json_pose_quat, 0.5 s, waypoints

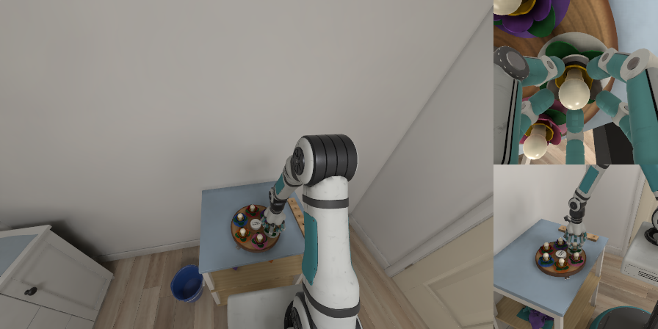R 475 -21 67, 0 0 -100, -99 -16 0, 42, tips 0 -30 147, 28 -9 146, 16 23 146, -18 23 146, -27 -11 146. Base. Camera 27 176 873, 77 -10 -63, -13 -99 0
{"arm": {"position": [0.475, -0.021, 0.067], "rotation": [0.000, -0.762, 0.647, 0.000], "gripper": 0.042, "thumb": [0.000, -0.030, 0.147], "index": [0.028, -0.009, 0.146], "middle": [0.016, 0.023, 0.146], "ring": [-0.018, 0.023, 0.146], "little": [-0.027, -0.011, 0.146]}, "base": [0.000, 0.000, 0.000]}

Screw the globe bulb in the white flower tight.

{"arm": {"position": [0.476, -0.021, 0.084], "gripper": 0.045, "thumb": [0.000, -0.031, 0.147], "index": [0.029, -0.009, 0.146], "middle": [0.018, 0.025, 0.146], "ring": [-0.019, 0.025, 0.147], "little": [-0.029, -0.010, 0.146]}}
